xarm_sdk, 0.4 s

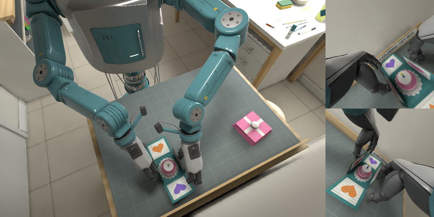R 627 79 74, -5 13 -99, 94 35 0, 64, tips 15 7 125, 22 87 125, 4 87 125. L 663 201 72, 4 -13 -99, -97 -25 0, 64, tips 15 -7 124, 22 -86 126, 4 -87 126. Base. Camera 786 135 695, -51 2 -86, 11 99 -4
right.set_servo_cartesian([626.6, 78.9, 73.8, 179.8, -7.9, 110.7])
right.set_gripper_position(568)
right.move_thumb(15.1, 7.4, 124.6)
right.move_index(21.8, 86.5, 124.8)
right.move_middle(4.2, 86.6, 125.4)
left.set_servo_cartesian([663.4, 200.5, 72.4, -180.0, -8.0, -75.3])
left.set_gripper_position(568)
left.move_thumb(15.3, -7.3, 124.1)
left.move_index(21.6, -86.4, 125.6)
left.move_middle(4.1, -86.5, 125.5)
base.move(0.0, 0.0, 0.0)

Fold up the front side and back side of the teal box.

right.set_servo_cartesian([617.2, 85.4, 72.3, 179.8, -8.0, 110.8])
right.set_gripper_position(567)
right.move_thumb(15.3, 7.2, 124.6)
right.move_index(21.8, 85.6, 125.8)
right.move_middle(4.1, 85.8, 125.3)
left.set_servo_cartesian([660.0, 189.7, 70.6, -179.9, -8.0, -75.3])
left.move_thumb(16.1, -7.4, 123.6)
left.move_index(21.5, -86.6, 125.6)
left.move_middle(4.2, -86.7, 125.6)
base.move(0.0, -0.1, 0.0)
